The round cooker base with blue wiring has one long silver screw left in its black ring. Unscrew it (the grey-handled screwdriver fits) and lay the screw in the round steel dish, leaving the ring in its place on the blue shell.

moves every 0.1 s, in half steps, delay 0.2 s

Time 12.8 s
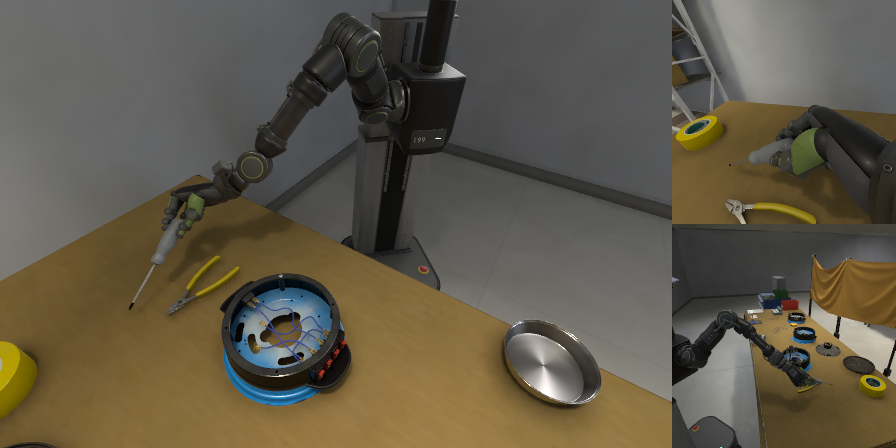C541 R416616377463563432412500548018t516531613i525563613m509566615r488541561l474546551e507541429

R503444501e504452500
R501438502e507450500
R501444502e504452500
R501450502e500454500
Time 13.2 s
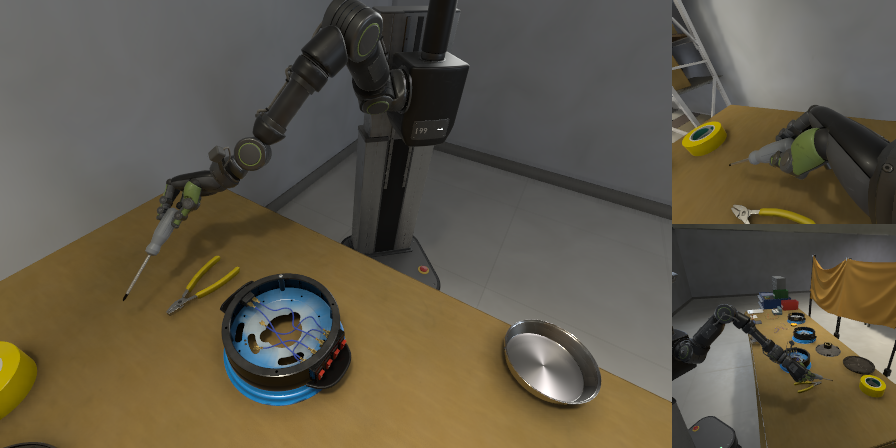C541 R417608377463563432412500548018t516531613i525563613m509566615r488541561l474546551e508533429

R501454502e497456499
R503452501e498456501
R503454501e498456501
R503456501e497458499
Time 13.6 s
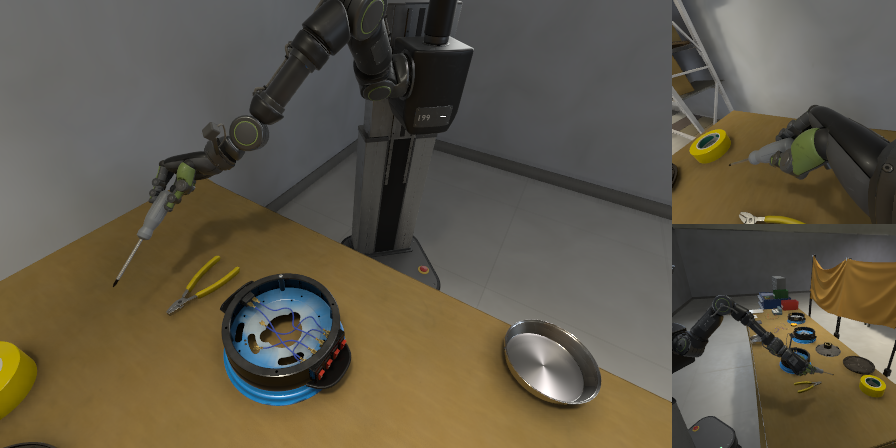C541 R416598377463563432412500548018t516531613i525563613m509566615r488541561l474546551e508523429

R501456502e499458498
R501456502e497458499
R501452502e498456501
R504452502e500456500
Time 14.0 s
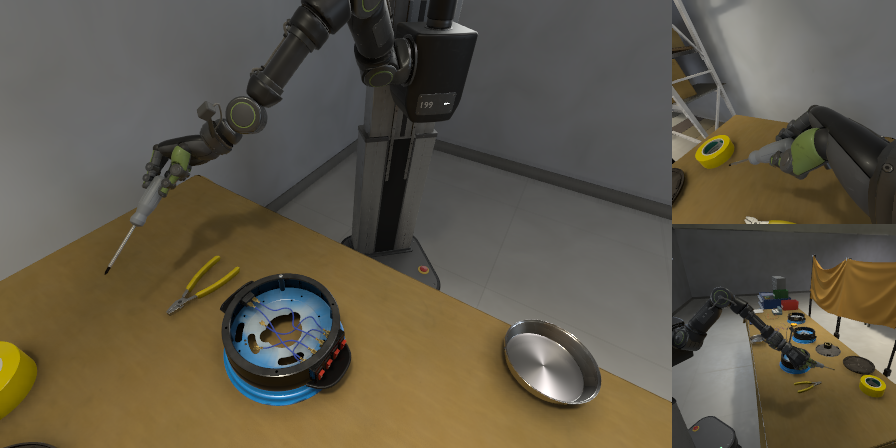C541 R417589377463563432412500548018t516531613i525563613m509566615r488541561l474546551e508515429

R504452502e500456500
R503456501e497458499
R500456500e497458499
R501456502e497458499
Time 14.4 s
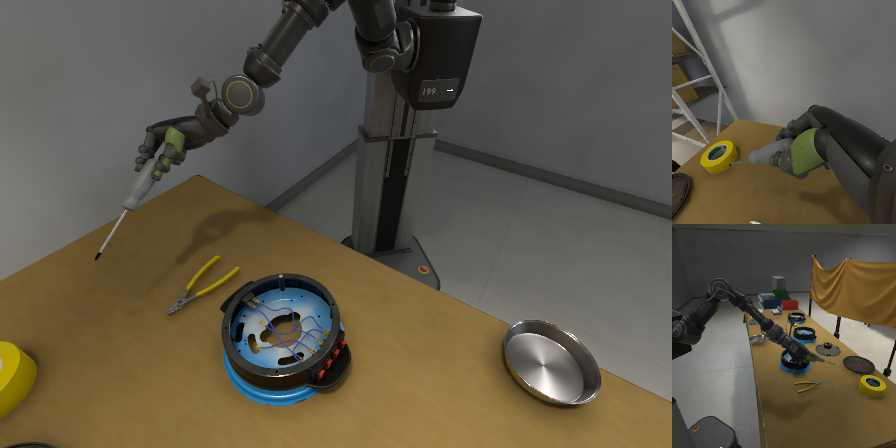C541 R417580377463563432412500548018t516531613i525563613m509566615r488541561l474546551e508506429

R501454502e497456499
R504454502e497456499
R503460501e493458500
R501470502e490464499
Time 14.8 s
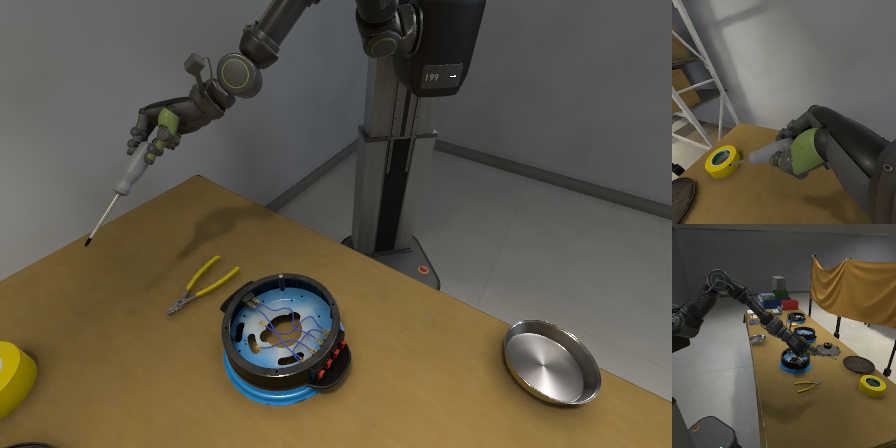C541 R416572377463563432412500548018t516531613i525563613m509566615r488541561l474546551e508497429

R501484502
hold
hold
hold
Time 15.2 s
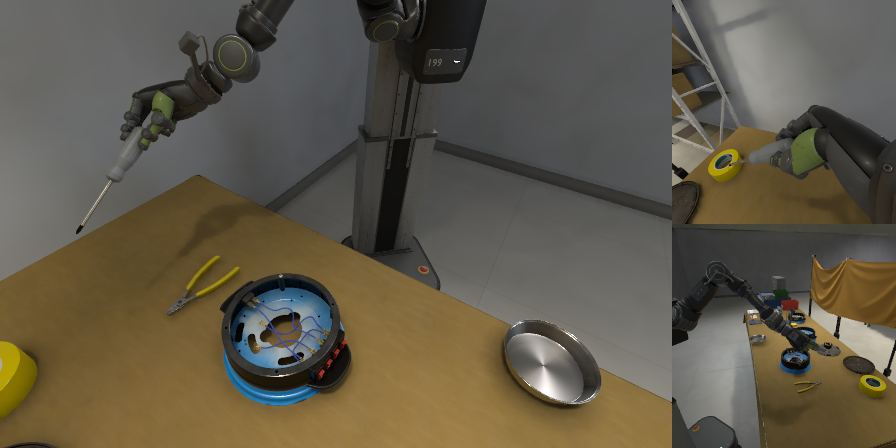C541 R416566377463563432412500548018t516531613i525563613m509566615r488541561l474546551e507490429

hold
hold
R516500485504498500500
R532506465507494500500
R552514441512492500500
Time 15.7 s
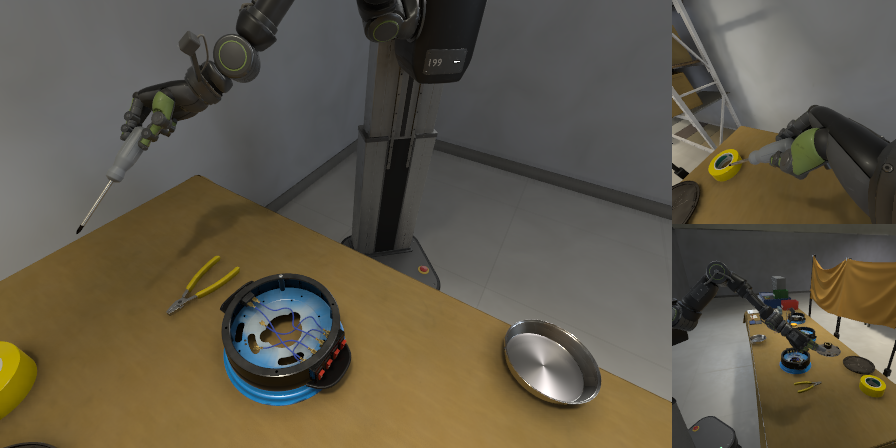C541 R416566377463563432412500548018t516531613i525563613m509566615r488541561l474546551e507490429

R563520427513492499500e542532462
R571524414517490496500e512520481
R573526413518490495500
R575526412518488495500
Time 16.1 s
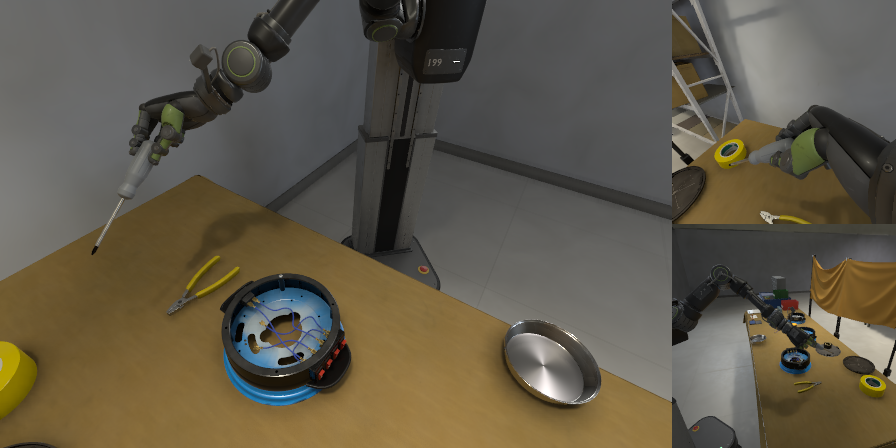C541 R425569367466568435410497544018t516531613i525563613m509566615r488541561l474546551e516495422

R578524417519488497500
R585514436531490492500
R592504465545494485500
R592492499555496479500
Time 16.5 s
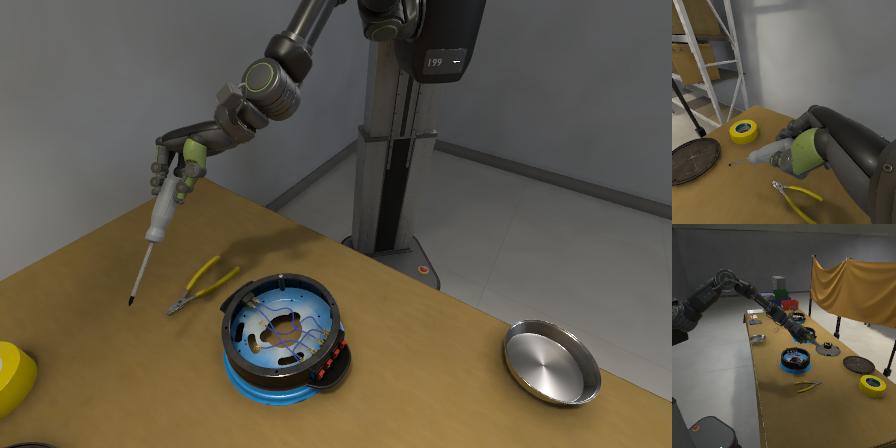C541 R439575349472576442407495537018t516531613i525563613m509566615r488541561l474546551e512498420

R588488522562498475500
R580486532560500476500
R571486530557500478500
R562490527548500482500
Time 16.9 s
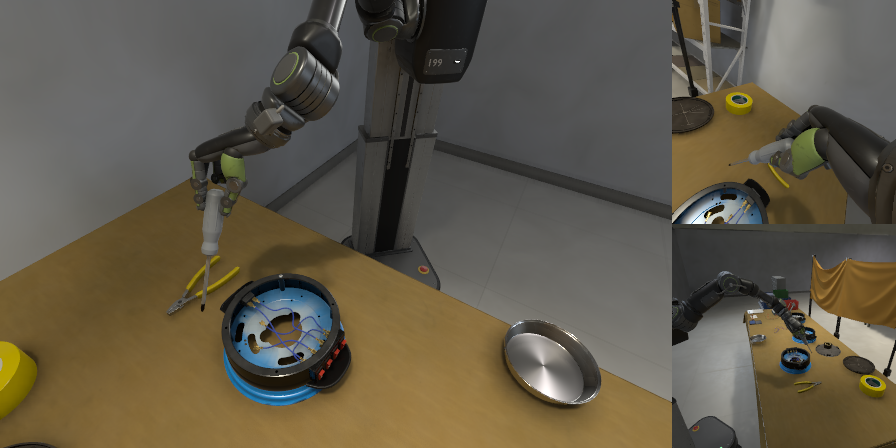C541 R455576346482592466406494533018t516531613i525563613m509566615r488541561l474546551e507500421

R552492522540500484500
R538494519530500488500
R527494513522500493500
R515496509512500497500
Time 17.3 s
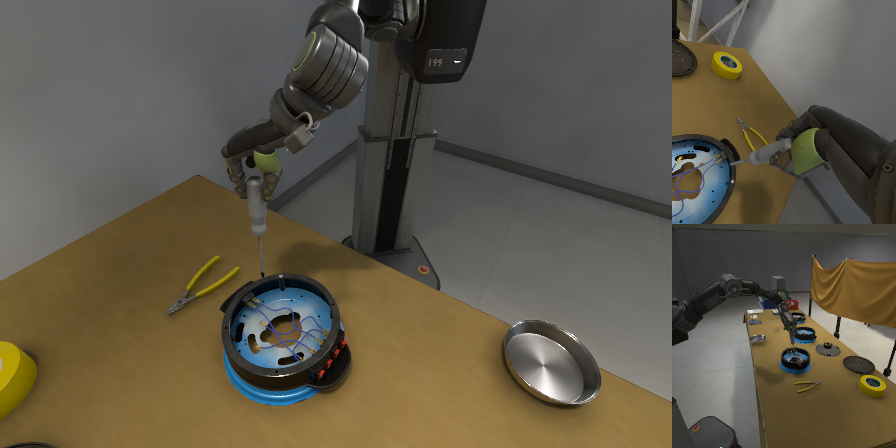C541 R469574352497600501405497532018t516531613i525563613m509566615r488541561l474546551e508504418

hold
hold
hold
hold
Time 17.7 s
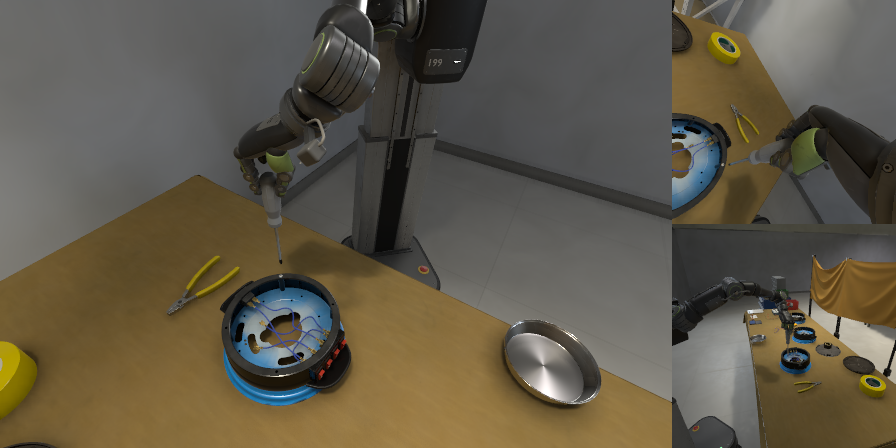C541 R474574354502599514405497532018t516531613i525563613m509566615r488541561l474546551e510507416

hold
R500496504
hold
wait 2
R500506500
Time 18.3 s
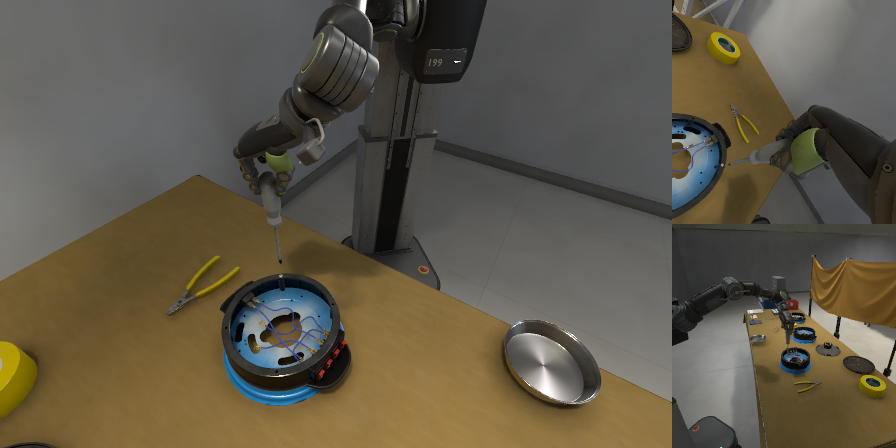C541 R474574354502599514405497532018t516531613i525563613m509566615r488541561l474546551e510507416

R501516497
R500524496499500498500
R498524497
R498518501
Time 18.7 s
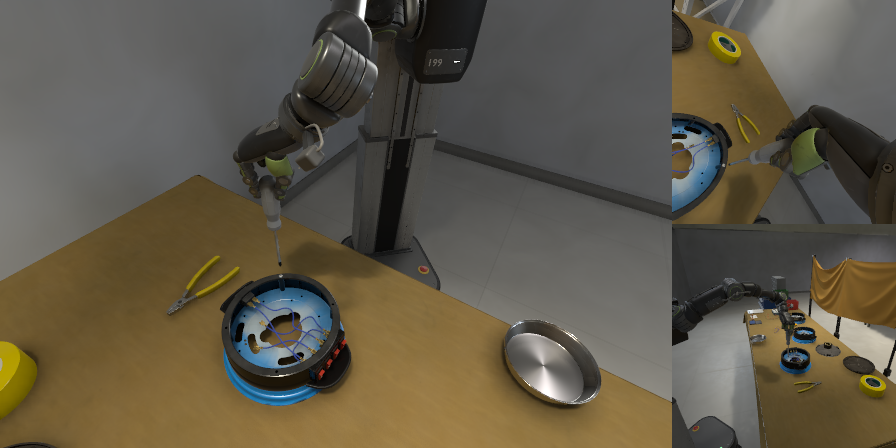C541 R473576354502599514405497532018t516531613i525563613m509566615r488541561l474546551e510508415

R500510504500500500500
R500504504
R500502504
hold
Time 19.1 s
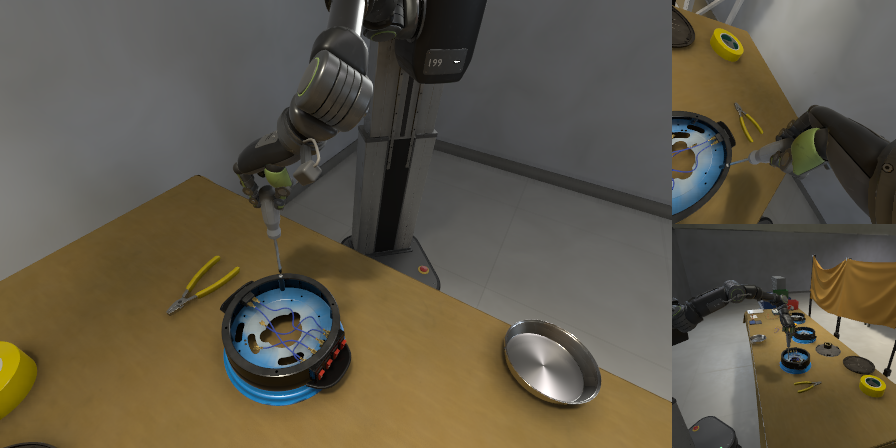C541 R473579354503599514405498532018t516531613i525563613m509566615r488541561l474546551e509510414

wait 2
R502498503
R503500501
R503502501
R502504503
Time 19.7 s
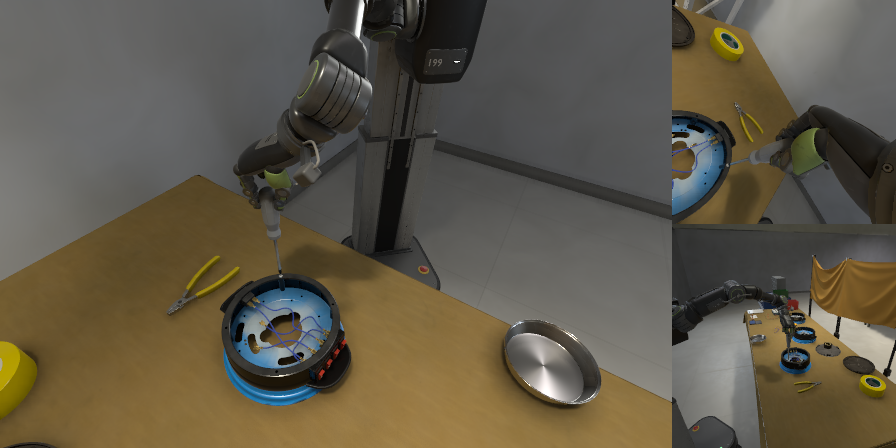C541 R473580354503599514405498532018t516531613i525563613m509566615r488541561l474546551e509511414

R500504504e506500498
R499504506
R499504506
R500504504
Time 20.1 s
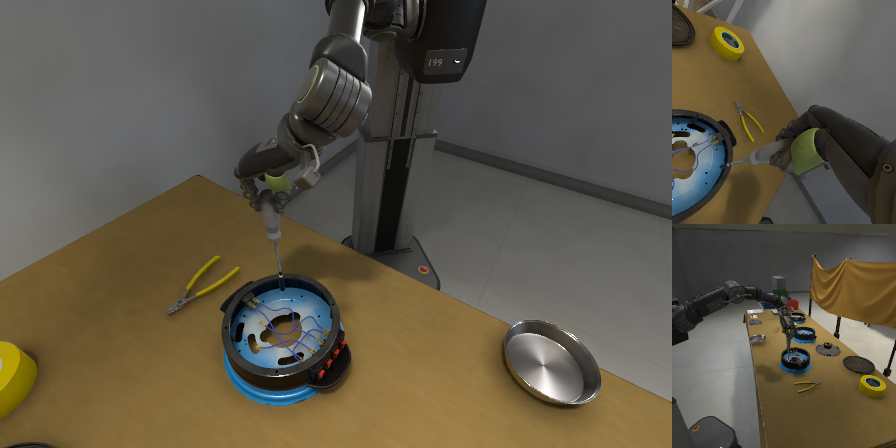C541 R473581354503599514405498532018t516531613i525563613m509566615r488541561l474546551e509511414

R499504506
R500506507
R501498502
hold
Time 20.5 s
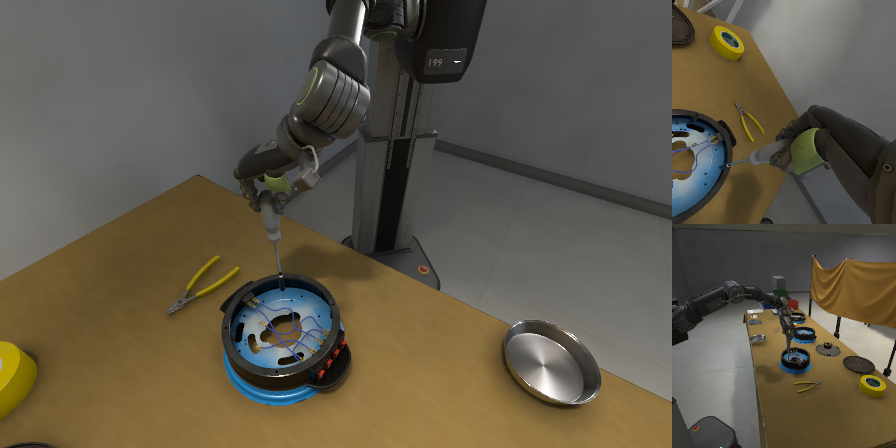C541 R472582354502599514405498532018t516531613i525563613m509566615r488541561l474546551e510511414

R502498499
hold
hold
hold
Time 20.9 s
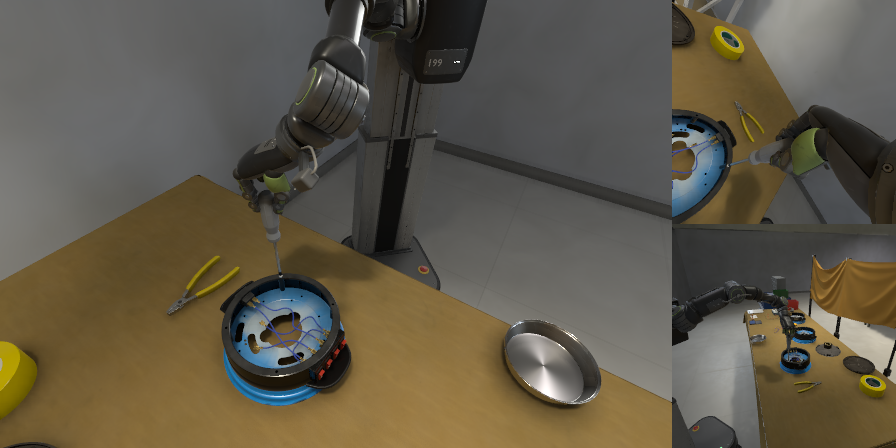C541 R472582354503599514405498532018t516531613i525563613m509566615r488541561l474546551e510511414

R502510503
R502522503
R502522503
R501522502
hold
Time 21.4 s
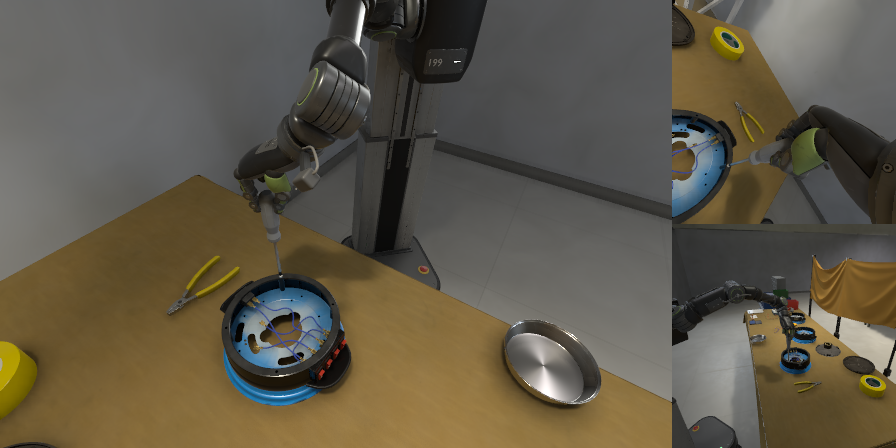C541 R472582354502599513405498532017t516531613i525563613m509566614r488541561l474546551e510511414

hold
hold
hold
R503534498504464500500
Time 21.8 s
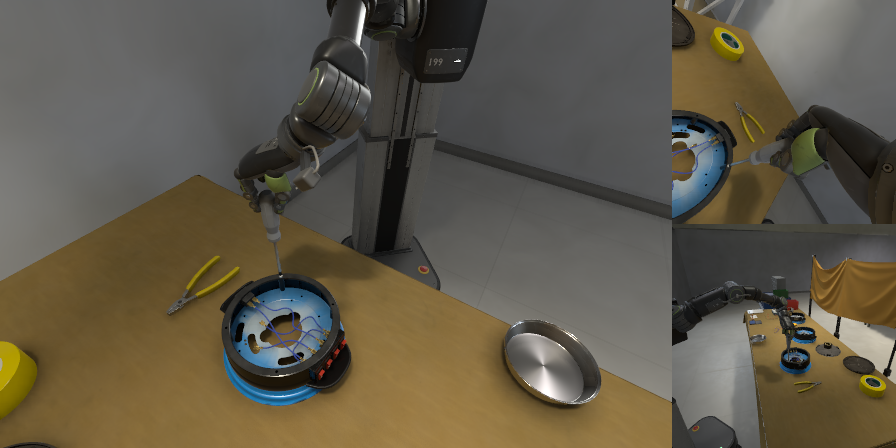C541 R472582354502599513405498532017t516531613i525563613m509566614r488541561l474546551e510512414

R507544496506434498500
R509546499505442497500
hold
hold
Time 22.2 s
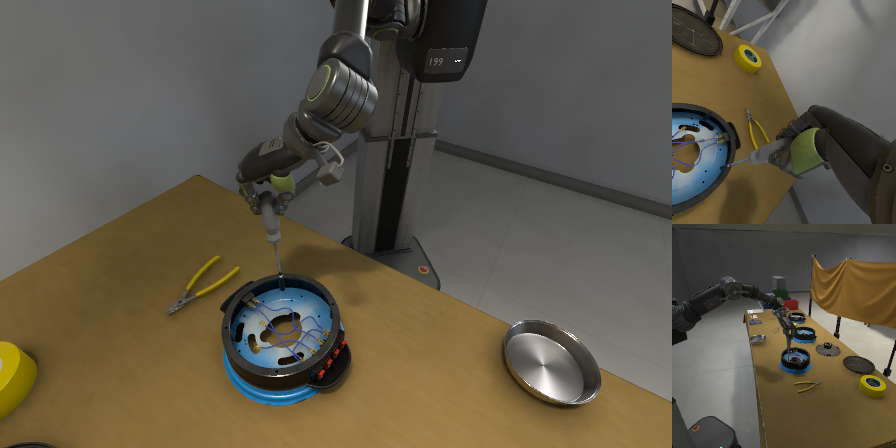C541 R473582354498599514400497506017t520532613i525565613m508565614r488541561l474546551e509507416

hold
hold
hold
R502542499506454498500
R503542498506418498500e486452535
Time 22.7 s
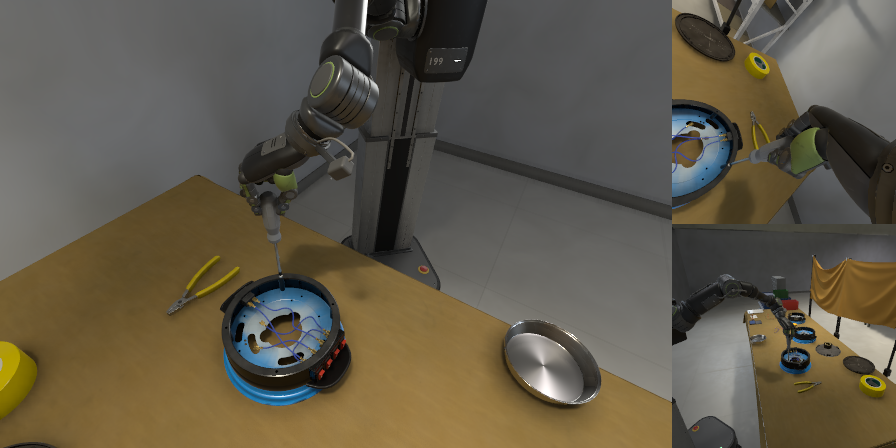C541 R473583354497599513400497501017t521532613i525565613m508565614r488541561l474546551e508504418

R506542501505428497500
R504542502505466497500
hold
hold
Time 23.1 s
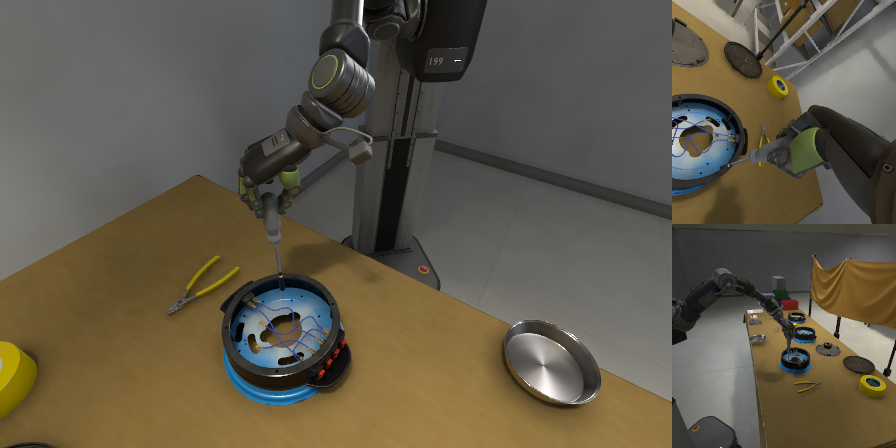C541 R473583353492599512405496469017t522532613i525565613m508564613r488541561l474546551e506497423

hold
hold
R502540503504458500500
R504542502504424500500
